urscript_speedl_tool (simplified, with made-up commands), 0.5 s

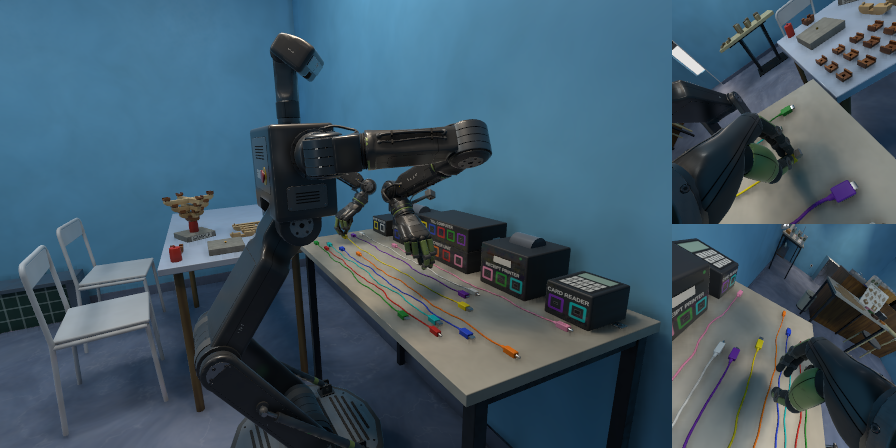R 226 348 930, 13 99 -5, 20 -7 -98, 23, tips 15 28 124, 24 66 125, 6 66 125, -10 40 66, -21 39 59. L 15 401 1490, -5 99 13, 93 0 38, 1, tips 16 -40 123, 23 -53 123, 6 -59 125, -10 -41 57, -22 -41 52. Base. Camera 444, -1 24 97, 100 5 0

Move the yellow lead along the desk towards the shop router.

right: speedl(in_tool([0.000, 0.000, 0.000, 0.00, 0.00, 0.00]), a=5)
right: rq_move(194)
right: set_thumb([0.000, 0.000, 0.000])
right: set_index([0.000, 0.000, 0.000])
right: set_middle([0.000, 0.000, 0.000])
right: set_ring([0.000, 0.000, 0.000])
right: set_little([0.000, 0.000, 0.000])
left: speedl(in_tool([0.091, -0.001, 0.043, 0.00, 0.01, 0.02]), a=5)
left: rq_move(255)
left: set_thumb([0.000, 0.000, 0.000])
left: set_index([0.000, 0.000, 0.000])
left: set_middle([0.000, 0.000, 0.000])
left: set_ring([-0.001, -0.004, -0.004])
left: set_little([0.000, 0.000, 0.000])
set_base([0.000, 0.000, 0.000])
